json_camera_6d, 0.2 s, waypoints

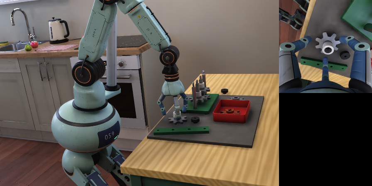R 153 85 1400, 12 94 31, 90 2 -43, 84, tips 0 -50 147, 43 25 146, -43 25 147. Base. Camera 587, -12 -94 -31
{"arm": {"position": [0.153, 0.085, 1.400], "rotation": [0.408, -0.337, 0.848, 0.904, 0.023, -0.426], "gripper": 0.084, "thumb": [0.000, -0.050, 0.147], "index": [0.043, 0.025, 0.146], "middle": [-0.043, 0.025, 0.147]}, "base": [0.000, 0.000, 0.000]}

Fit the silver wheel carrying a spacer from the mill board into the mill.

{"arm": {"position": [0.155, 0.099, 1.403], "rotation": [0.408, -0.337, 0.848, 0.904, 0.023, -0.426], "gripper": 0.084, "thumb": [0.000, -0.050, 0.147], "index": [0.043, 0.025, 0.146], "middle": [-0.044, 0.025, 0.147]}, "base": [0.000, 0.000, 0.000]}
